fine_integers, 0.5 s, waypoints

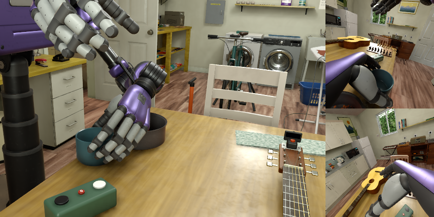R 701 -436 442, 77 12 -62, 15 -99 0, 168, tips 26 -19 216, 37 182 218, 7 183 219, -22 184 213, -49 181 180. L 518 -232 70, -57 -46 -68, -54 83 -10, 145, tips 27 4 218, 37 -167 220, 7 -168 219, -22 -168 213, -48 -168 186. Camera 973 -1027 488, -26 91 -32, 96 29 4
70098,-43572,44203,-27684,-2096,-13310,16800,2617,-1850,21619,3687,18234,21832,694,18309,21929,-2193,18379,21282,-4910,18072,18004,51811,-23219,6962,6202,-22778,4066,14509,2666,384,21804,3722,-16725,21963,653,-16765,21932,-2182,-16794,21278,-4831,-16845,18583

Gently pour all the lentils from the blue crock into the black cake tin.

70095,-43562,44209,-27676,-2094,-13319,16800,2613,-1848,21619,3689,18233,21832,691,18310,21930,-2195,18379,21282,-4911,18071,18005,54067,-21731,10459,6344,-23239,3901,14499,2697,398,21801,3714,-16685,21953,731,-16779,21941,-2175,-16758,21273,-4829,-16982,18610
